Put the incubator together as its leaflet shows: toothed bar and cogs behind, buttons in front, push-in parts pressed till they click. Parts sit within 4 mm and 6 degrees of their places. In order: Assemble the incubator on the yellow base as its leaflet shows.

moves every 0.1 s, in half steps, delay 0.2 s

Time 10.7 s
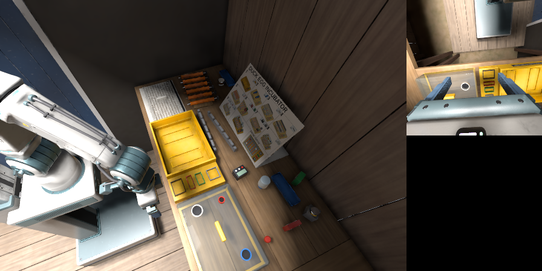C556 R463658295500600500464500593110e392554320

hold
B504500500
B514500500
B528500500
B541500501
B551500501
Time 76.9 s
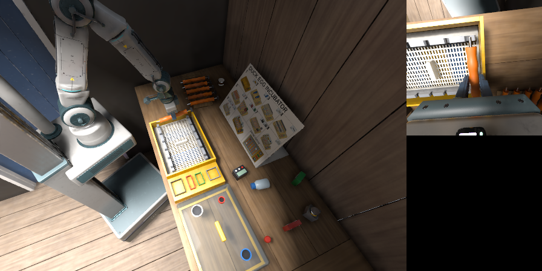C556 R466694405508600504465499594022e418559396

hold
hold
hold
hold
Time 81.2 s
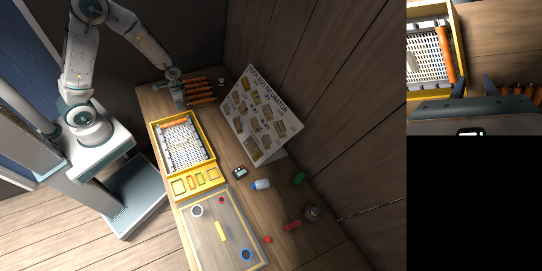C556 R472694428501600501466500594039e422565410

R529510623500504500500
R529510623502504500500
R530510621502504500500
R532510621500504500500
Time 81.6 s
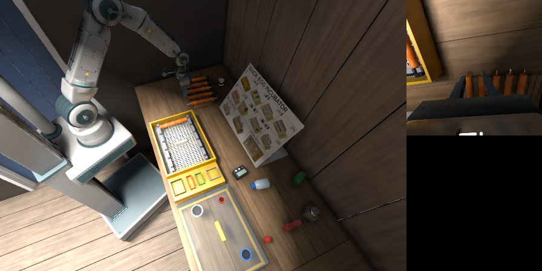C556 R478696454500600500469500595039e425575424

R532510621500504498500
R530512619502504498500
R527522604
R523532583502502500500
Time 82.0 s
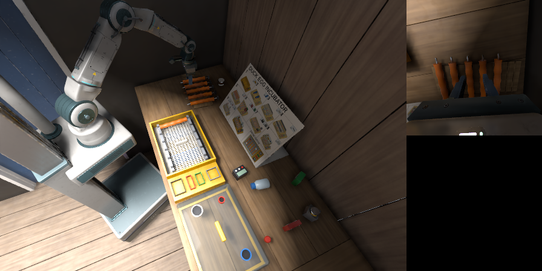C556 R485698480500600500472500596039e428588438

R514536548
R506530518
R502518502
hold
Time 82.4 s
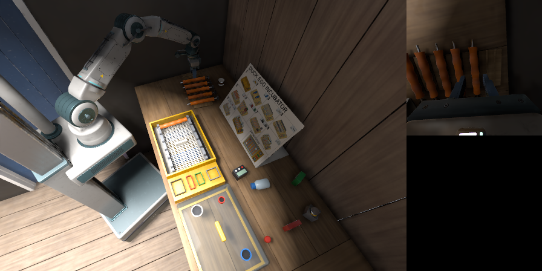C556 R490704498500600500473500596039e432604447

hold
hold
hold
R500520498
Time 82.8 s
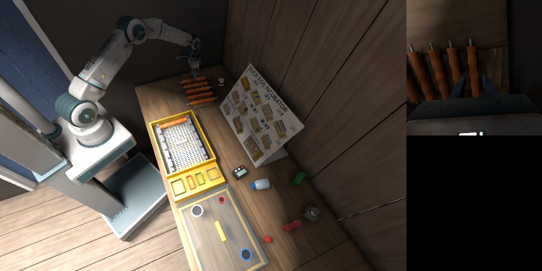C556 R490706499500600501473499596039e432606447

R498540498
R500542498
R500528500
R500514500
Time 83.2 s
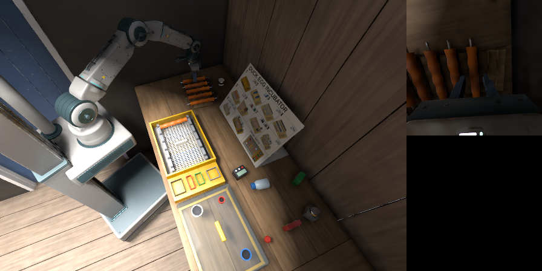C556 R490712498500600501473499596039e433608448

R500506500
hold
R500500500500500500474
R500498500
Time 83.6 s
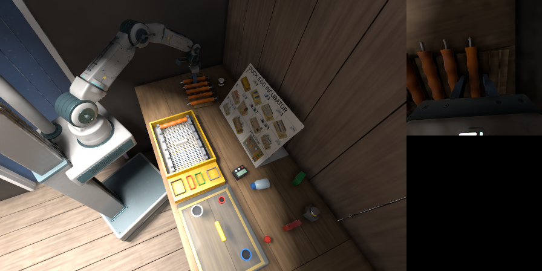C556 R490715498500600501473499596039e434610449

hold
hold
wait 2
R498476498
R498450489
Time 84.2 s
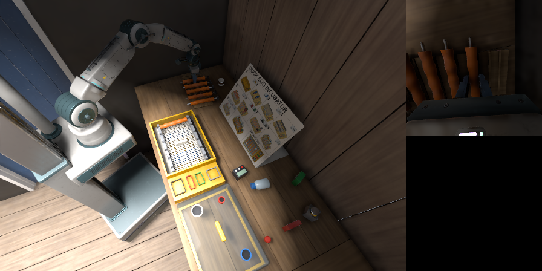C556 R490715498500600501473499596022e434610449

R493426464500498498500
R489420436
R484432411500498498500
R482454394498498498500
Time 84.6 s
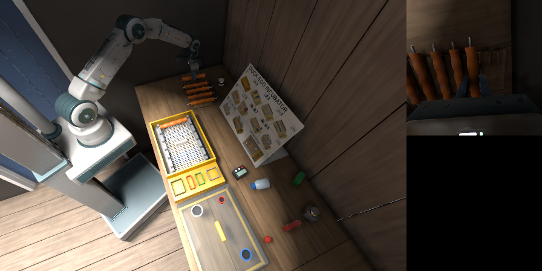C556 R489706495501600501473499596022e432602446

R481472388498496498500
R479482385
R478490383500498498500
R478494381500496498500
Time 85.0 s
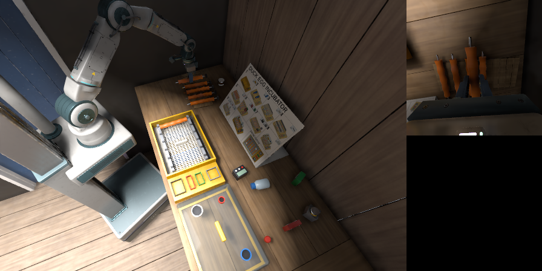C556 R485695474503600501471499596022e426583433

R480494381500496498500
R480494383498496498500
R480492383
R480492383500498498500
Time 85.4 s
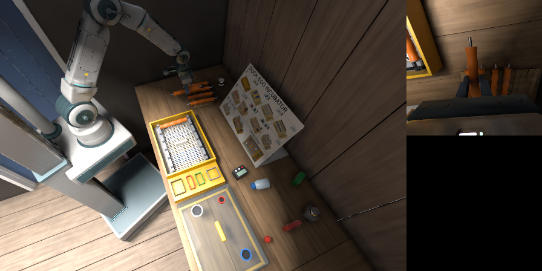C556 R481693449504600502469499595022e424571419

R480494381500498498500
R478494383500496498500
R477494385
R479496385498498498500
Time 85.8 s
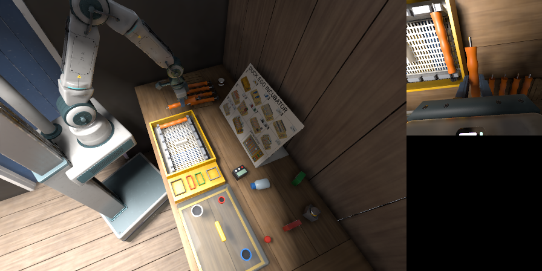C556 R476692423506600503467499594022e421563405

R483508398498498498500
R486520419
R492528453
R498528481500500500500
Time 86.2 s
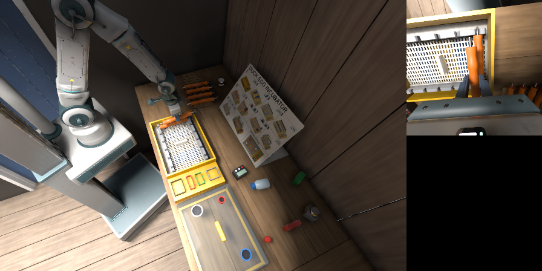C556 R471692397508600503465500594022e420559391

R499518496
hold
hold
hold
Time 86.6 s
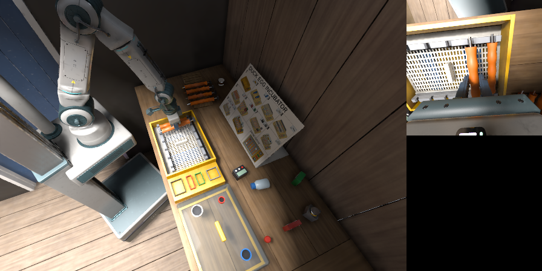C556 R470697393508600503465500594022e424561390

hold
hold
R500502502
R500508502
R502512502
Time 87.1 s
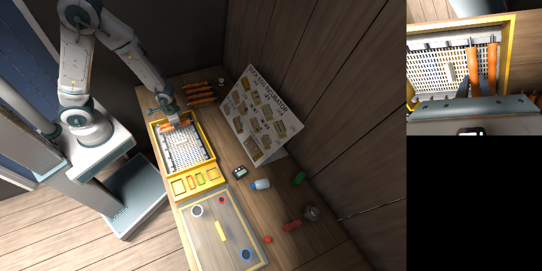C556 R470697393508600503465500594022e424561390

R502510500
R500508500
R498508500
R495506497
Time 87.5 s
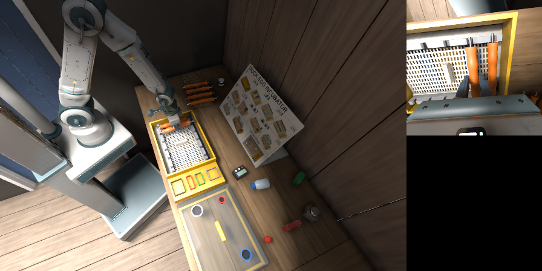C556 R470699393508600503465500594022e426562390

R495506497500500502500
R496508499499500504500
R500510500496500507500
R502510500496500507500
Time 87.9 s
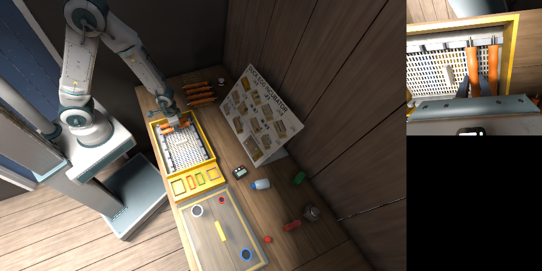C556 R469701393507600503465500593022e427563390

R500512500499500506500
R500512500499500504500
R502510500
R502510502498500502500
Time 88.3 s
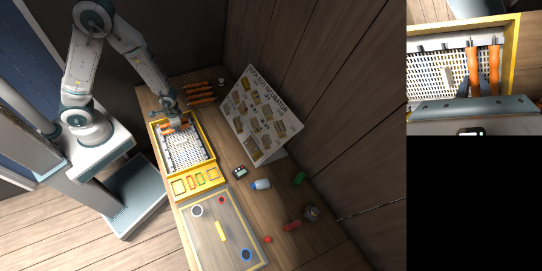C556 R469703393502600501465500594022e430565392

R500510500
R500506500500500502500
hold
hold
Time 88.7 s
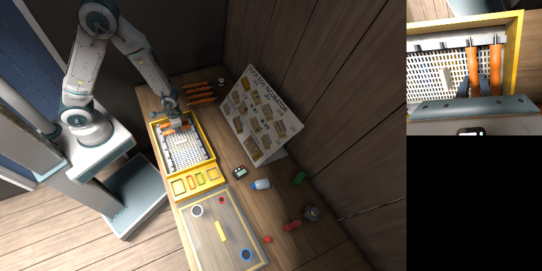C556 R470705393501600500464500593022e433567393

hold
hold
R500502500500500500512
hold
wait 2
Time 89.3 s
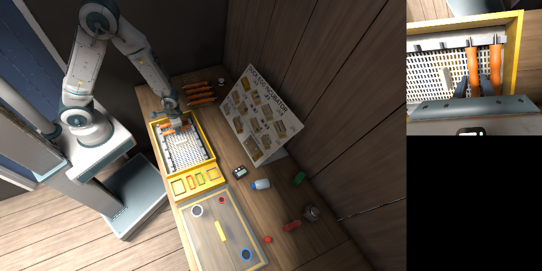C556 R470705393501600500464500593034e433567393

hold
hold
R500482500
R502464502
R506448520e454476515
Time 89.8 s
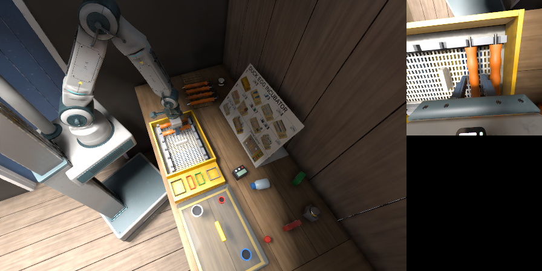C556 R470705393501600500464500593034e433567393

R514444542
R525462573500502500500
R535488597
R540506611500504502500
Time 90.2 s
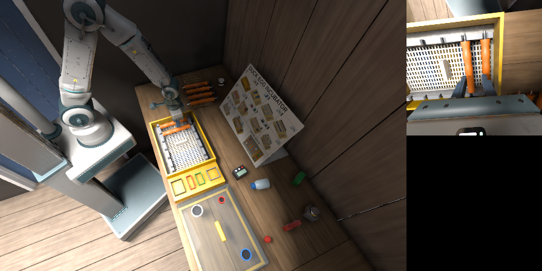C556 R472694399501600500465500594034e424562396

R540508613500504500500
R540508613500504500500
R540508613
R540508611500504500500
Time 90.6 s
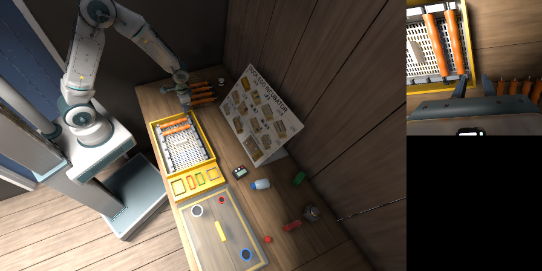C556 R480695423500600500467500594034e426567407

R538508610
R538508610502504498500
R540508611
R540508611502504500500
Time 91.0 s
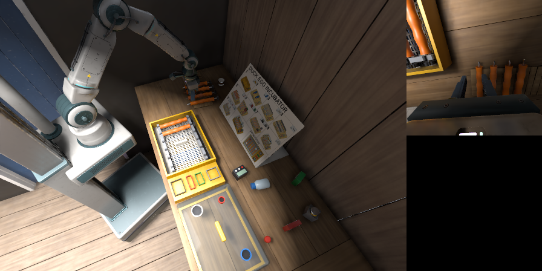C556 R489696447500600499469501595034e430576421

R540508611
R540508611500502498500
R538512608500504498500
R533522595
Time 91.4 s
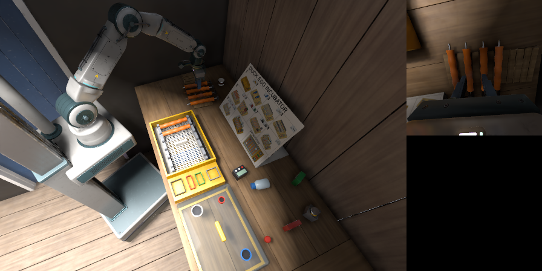C556 R498698471500600500472500596034e434589432

R527532573
R518534543
R507530516
R502516502
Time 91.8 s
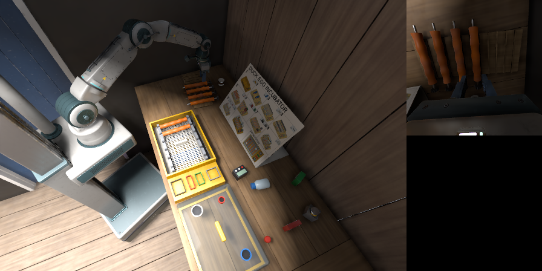C556 R505703489500600500473500596034e439606442

hold
hold
hold
hold
R498520500
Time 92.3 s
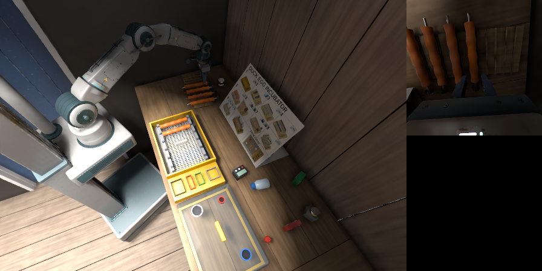C556 R505706490500600500473500596034e440610443

R498540500502502500500
R500542500
R500528498500500500500
R500514500
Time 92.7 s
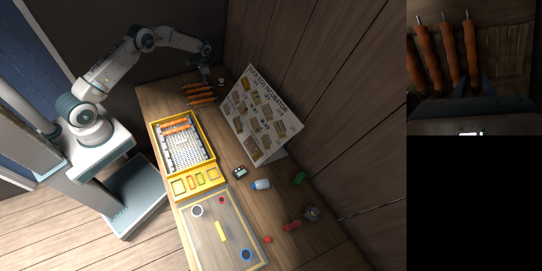C556 R505712490500600501474499597034e441612444

hold
hold
R500498498500500500479
hold
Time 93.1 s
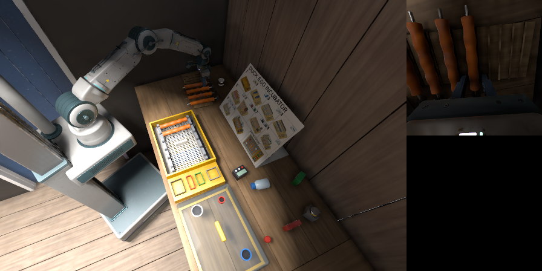C556 R505714490500600501474500596034e442615444

hold
R500500500
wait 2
R498476498
R498450489
